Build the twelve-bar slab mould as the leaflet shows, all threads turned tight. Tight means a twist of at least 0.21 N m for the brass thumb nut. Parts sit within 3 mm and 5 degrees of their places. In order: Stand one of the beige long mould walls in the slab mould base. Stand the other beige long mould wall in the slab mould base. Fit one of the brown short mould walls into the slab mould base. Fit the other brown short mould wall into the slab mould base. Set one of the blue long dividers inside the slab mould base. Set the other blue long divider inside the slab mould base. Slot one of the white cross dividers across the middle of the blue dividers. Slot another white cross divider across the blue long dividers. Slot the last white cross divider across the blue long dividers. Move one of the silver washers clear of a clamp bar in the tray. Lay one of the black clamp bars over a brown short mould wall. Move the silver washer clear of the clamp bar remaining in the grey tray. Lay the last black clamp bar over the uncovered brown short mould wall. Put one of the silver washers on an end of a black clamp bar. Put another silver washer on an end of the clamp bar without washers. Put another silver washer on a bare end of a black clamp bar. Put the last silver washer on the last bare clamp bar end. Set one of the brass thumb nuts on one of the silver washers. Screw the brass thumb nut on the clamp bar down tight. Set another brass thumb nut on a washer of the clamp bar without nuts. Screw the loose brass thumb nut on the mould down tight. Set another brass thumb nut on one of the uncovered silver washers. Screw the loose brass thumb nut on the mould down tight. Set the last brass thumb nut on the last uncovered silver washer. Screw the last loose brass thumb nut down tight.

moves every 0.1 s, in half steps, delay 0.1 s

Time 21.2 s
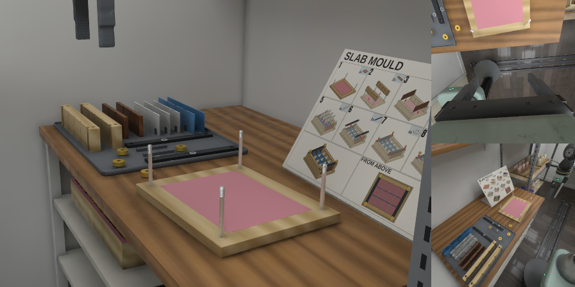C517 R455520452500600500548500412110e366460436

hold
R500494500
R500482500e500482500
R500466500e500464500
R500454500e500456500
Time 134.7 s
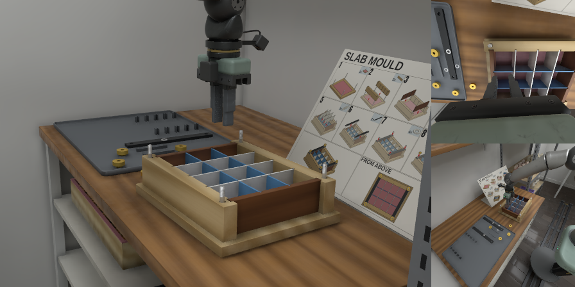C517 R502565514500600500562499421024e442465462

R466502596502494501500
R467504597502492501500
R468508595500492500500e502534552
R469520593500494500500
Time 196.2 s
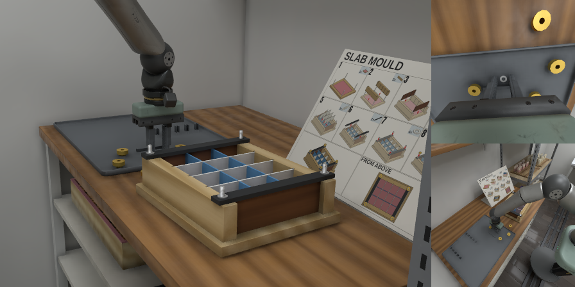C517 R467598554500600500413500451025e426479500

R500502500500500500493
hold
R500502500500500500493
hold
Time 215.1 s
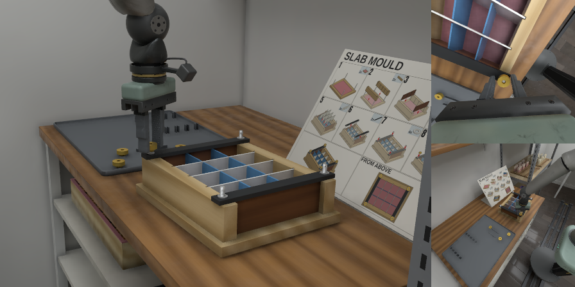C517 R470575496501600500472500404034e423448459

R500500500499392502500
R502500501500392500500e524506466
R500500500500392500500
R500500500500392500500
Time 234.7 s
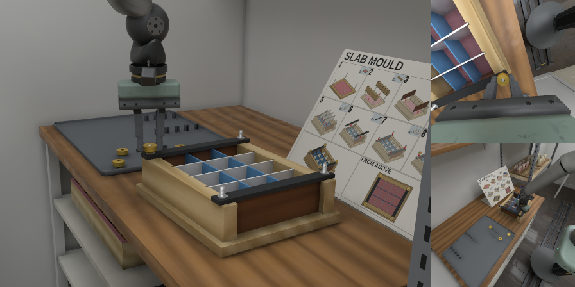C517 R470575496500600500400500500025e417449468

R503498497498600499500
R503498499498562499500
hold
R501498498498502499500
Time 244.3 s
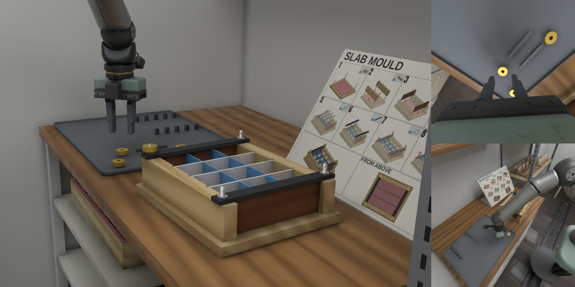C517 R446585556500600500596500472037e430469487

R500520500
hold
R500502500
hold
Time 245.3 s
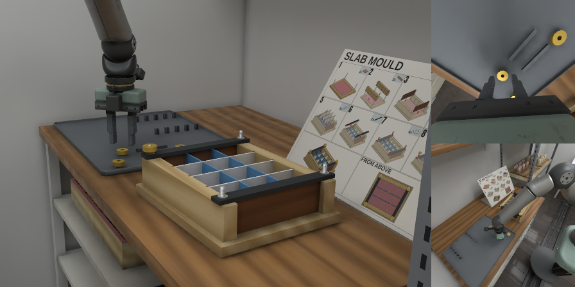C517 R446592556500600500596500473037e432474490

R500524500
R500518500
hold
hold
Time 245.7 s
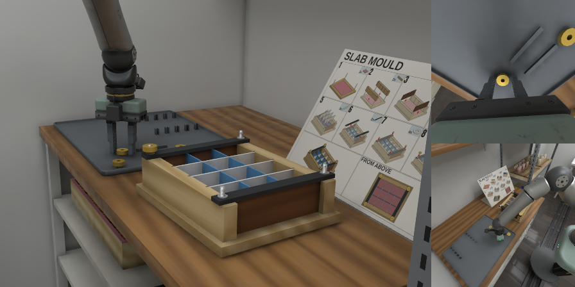C517 R446597556500600500596500473037e432476491

R500500500500500500463
hold
hold
hold
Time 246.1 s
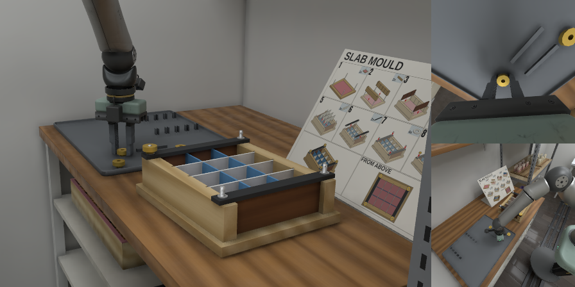C517 R446597556500600500596500473027e432476492

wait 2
R500482500
R500462500
R501436496500498500500
R504416489500496500500
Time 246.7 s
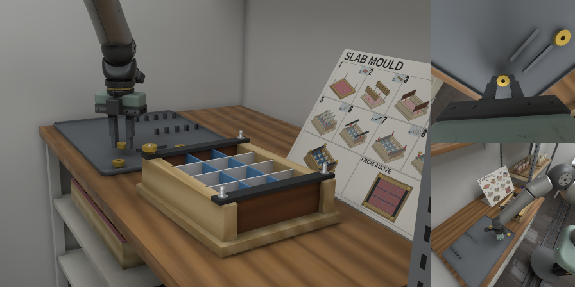C517 R446589556500600500596500473027e431471488

R510406478500492500500
R517412466500486500500
R527426446499476502500
R537440426499470502500
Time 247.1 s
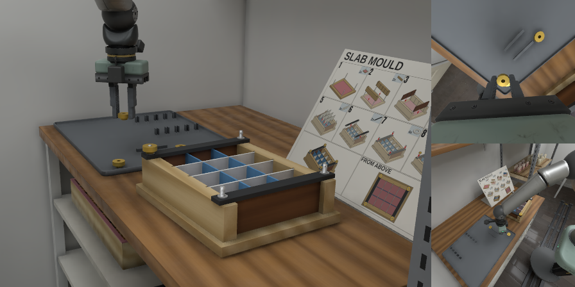C517 R449571550500600500598500482027e429462480

R544462412500466500500
R546482406500462500500e514478424
R549494405498460499500
R550500401498458499500
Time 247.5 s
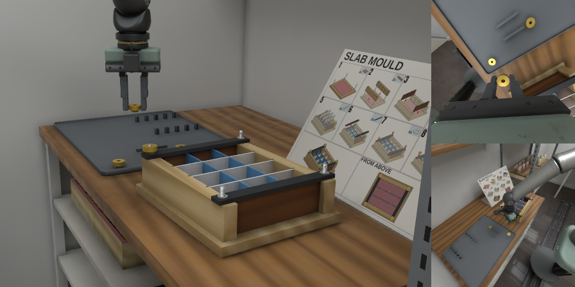C517 R459564530500600501600500509027e430455463

R548502403500458500500
R550500403500460500500
R548500403500460500500
R548500403500460500500
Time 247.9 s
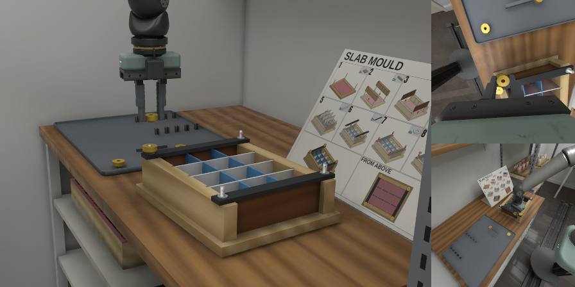C517 R471564506500600501590499543027e432452444

R548500401498460499500
R550500403498458499500e509506431
R550500403498458499500
R550500403500460500500
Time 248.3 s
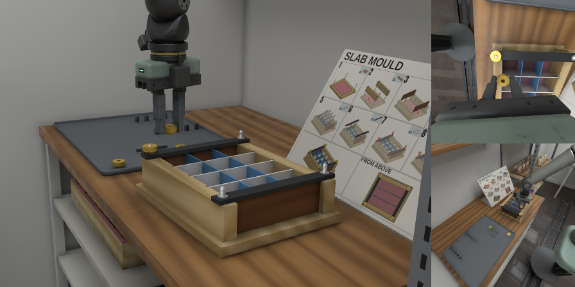C517 R482564484501600500572500569027e434453429

R548500403500460500500
R548500403500460500500
R549500405500460500500
R546502408500462500500
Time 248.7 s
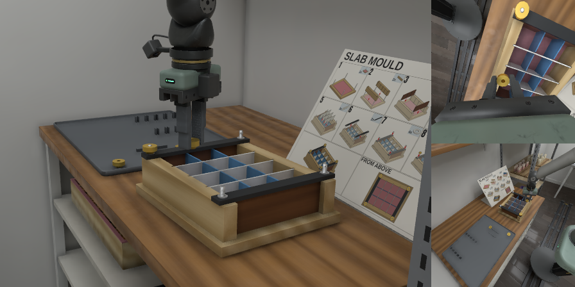C517 R493564463500600500548500588027e435456414

R540508417498466499500
R535512430498470499500
R529514447500476500500
R519518460500484500500
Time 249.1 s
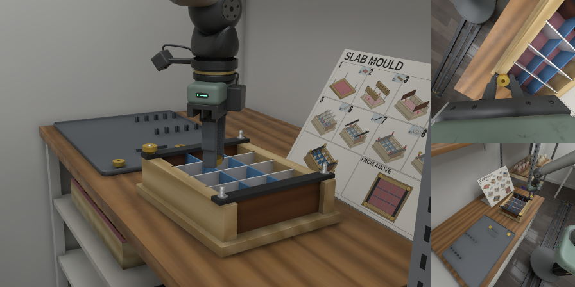C517 R501567447500600500526500597027e436461405

R511518476498490499500
R505514491
R501506496
R500502500
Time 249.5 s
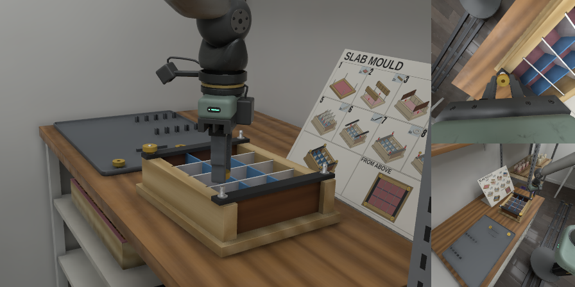C517 R503570443500600499522501598027e438463403

hold
hold
hold
R503504497
R508508497
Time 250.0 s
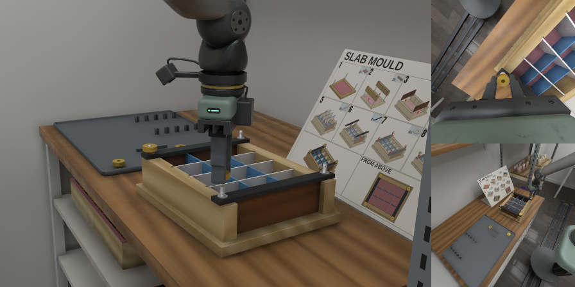C517 R503570443500600499522501598027e438463403

R505510498502498501500
R502510501
R500512500
R500512500
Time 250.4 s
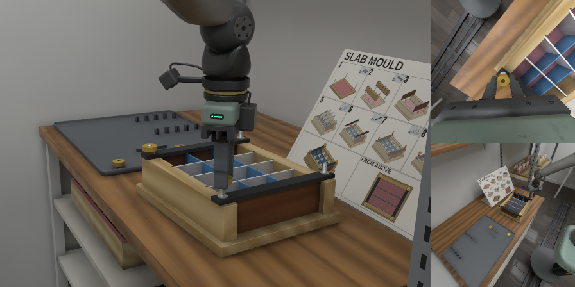C517 R504572443500600500521500598027e439465402

R500516500e506508496
R500512500e506508496
R500508500e503504497
Re501502498
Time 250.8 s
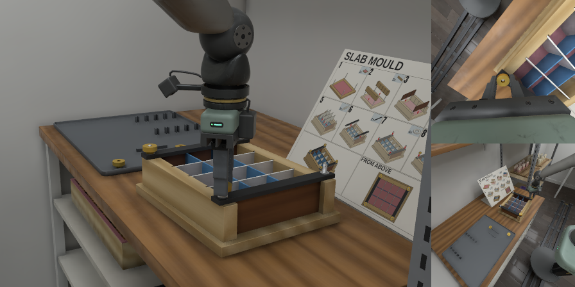C517 R504575443500600500521500598027e440466402

hold
hold
R502504501500548500500
R502504501500594500500
R502504501500608500500
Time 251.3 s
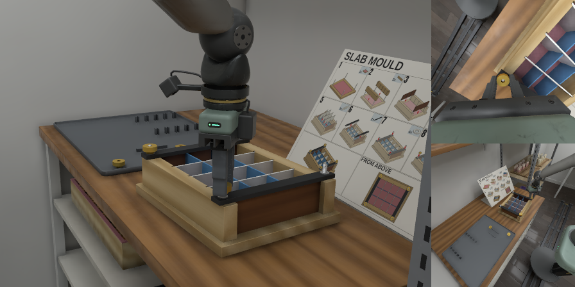C517 R504575443500600500544500590027e440464405

R502504501500610500500
R502504501500610500500
R502504501500610500500e497486537
R502502501500610500500
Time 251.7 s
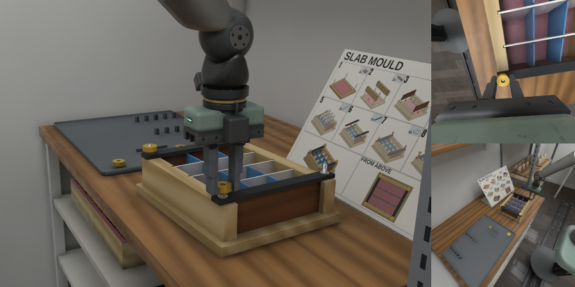C517 R504575443500600500596500528027e439460414

R502502501500610500500
R502502501500610500500
R504502501500612500500
R504502501500610500500
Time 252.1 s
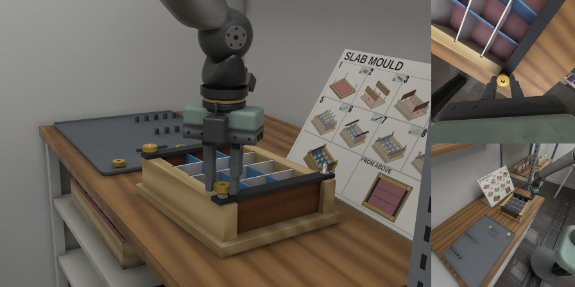C517 R503575443500600500585500447027e438457423

R504502501500610500500e500494534
R504502501500610500500
R504502501500610500500
R504502501501610498500
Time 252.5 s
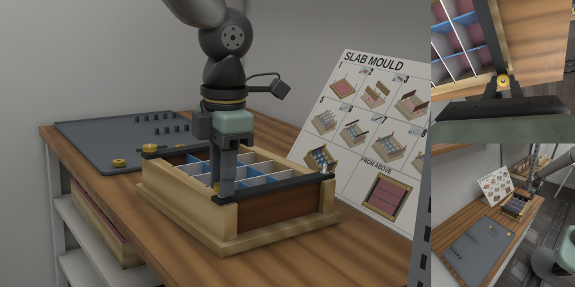C517 R503575443500600500518500402027e438456431

R504502500501610498500
R504502500500610500500
R504502500500612500500
R504502500499612497500e499500532
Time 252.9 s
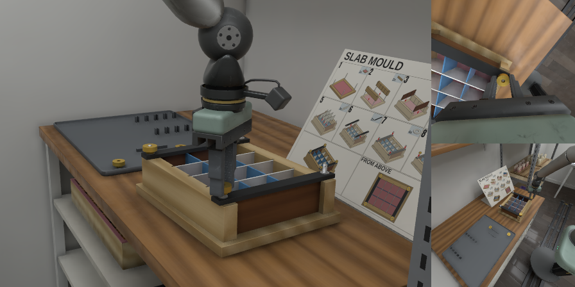C517 R503575443500600500439500421027e437455439

R504502500499610497500
R503502499500610500500
R503502499500610500500
R503502499501610498500
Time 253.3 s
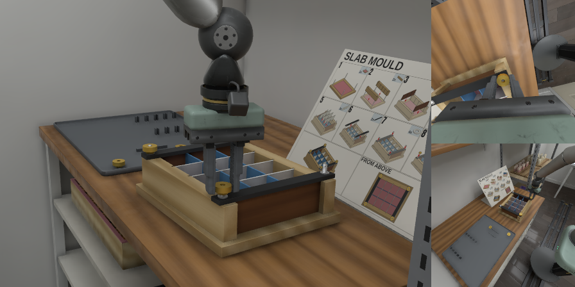C517 R504575443500600500400500493027e437455446

R503502499501610498500
R503502499500612500500
R503502499500612500500
R503502499500610500500
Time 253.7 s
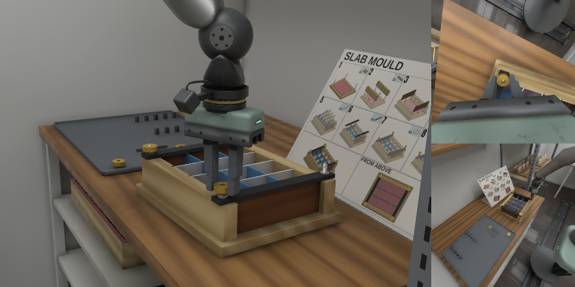C517 R504575443500600500428500570027e436457455

R503502499500602500500
R503500499500564500500
hold
hold
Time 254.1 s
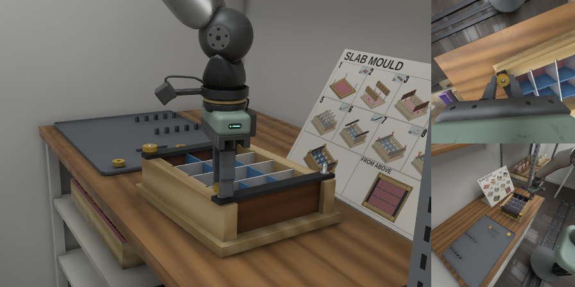C517 R504575443500600500478500598027e436458460

hold
R502500501500500500510
R502500501500500500507
hold
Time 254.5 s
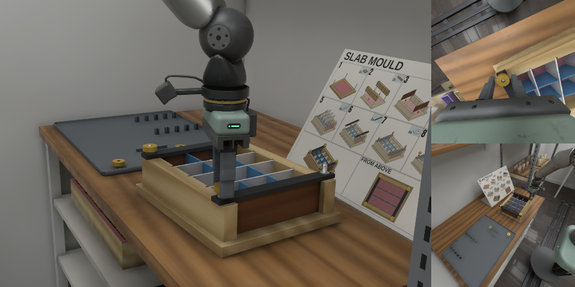C517 R504575443500600500479500598034e436459460

hold
R500500500500476500500
R500502500500432500500e501490470
R498500499500402500500
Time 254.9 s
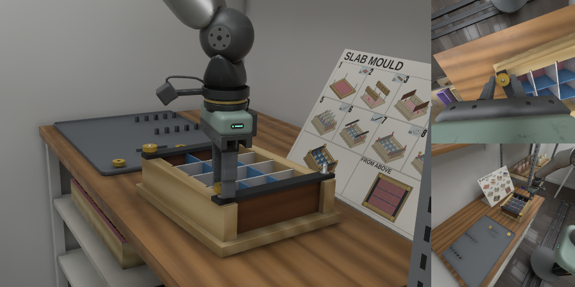C517 R504575443500600500456500590034e436458457

R501498498500392500500
R500500500500390500500
R500500500500392500500
R500500500500392500500
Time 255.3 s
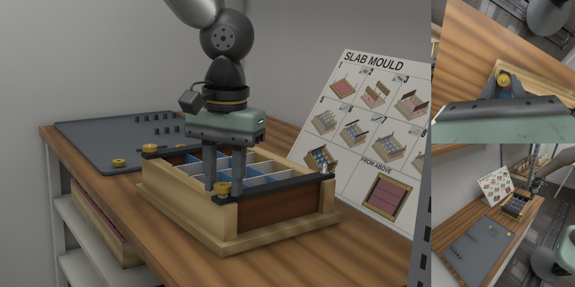C517 R504575443500600500404500527034e437456449

R500500500500392500500
R500500500500392500500
R500500500500392500500e501498458
R500500500500392500500
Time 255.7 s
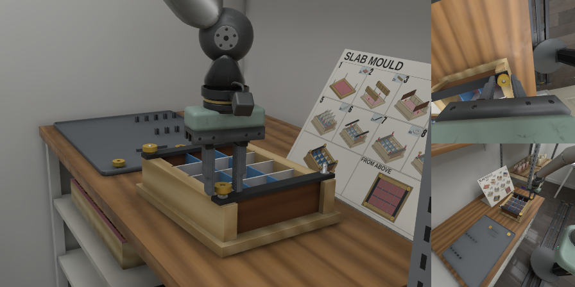C517 R504575443500600500415500447034e437455441

R500500500500392500500
R500500500500392500500
R500500500500392500500
R500500500499392502500
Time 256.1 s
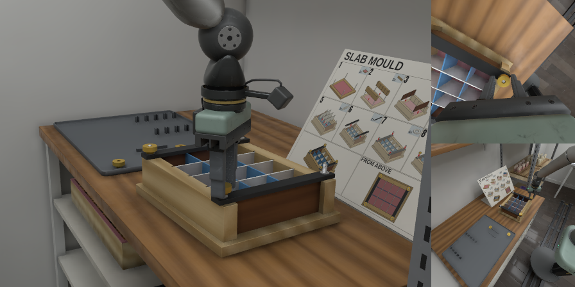C517 R504575443501600500472500404034e437455435

R500502500499392502500
R500502500500392500500
R498500499500392500500
R500498500500392500500e504508456
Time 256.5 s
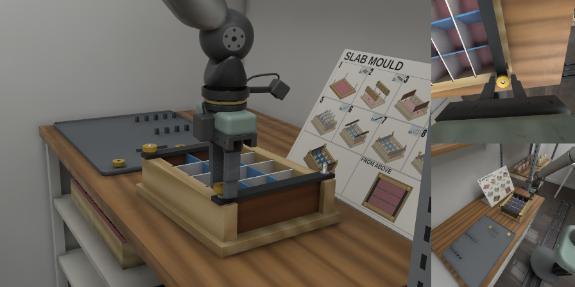C517 R504575443500600500562500421034e438457426

R500500500500392500500
R501500498500392500500
R500500500500392500500
R500500500500392500500
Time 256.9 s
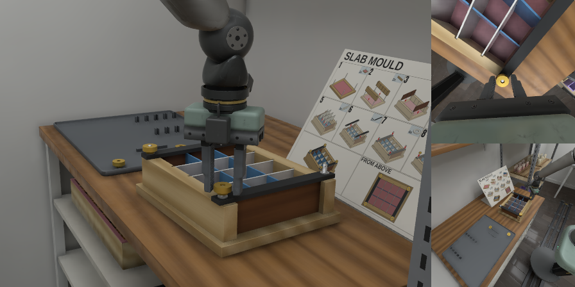C517 R504575443500600500600500493034e439459417

R500502500500392500500
R500500500500412500500
R500500500500446500500
R499500502500474500500
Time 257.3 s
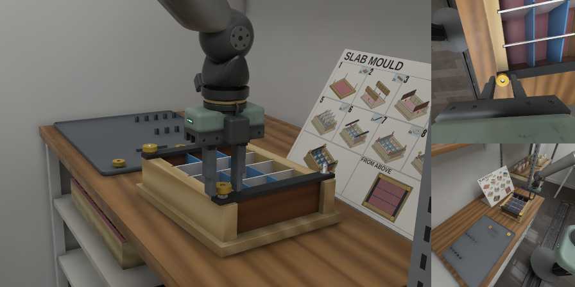C517 R504575443500600500584500554034e440461410

hold
R500500500
R501500498500500500466
hold
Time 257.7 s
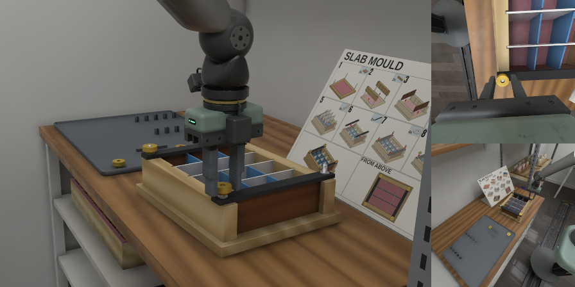C517 R504575443500600500582500558030e440462410

R500500500
hold
R502500501500508500500
R502500501500546500500
